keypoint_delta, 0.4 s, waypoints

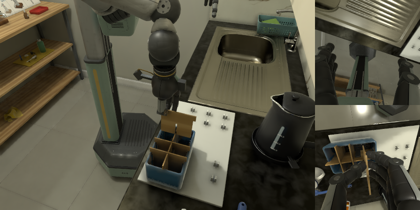R 25 477 526, 5 99 12, 35 -13 93, 0, tips 0 -10 144, 23 6 146, 0 6 146, -23 6 146. L 250 351 1079, 0 100 0, -7 0 -100, 126, tips 0 76 145, 23 -74 147, 0 -74 147, -23 -74 147. Base. Camera 693, 0 66 75, 100 1 0

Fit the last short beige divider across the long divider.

R499511501501500499501500499t500522488i500489495m500488494r500490495 L500500500 B500500500
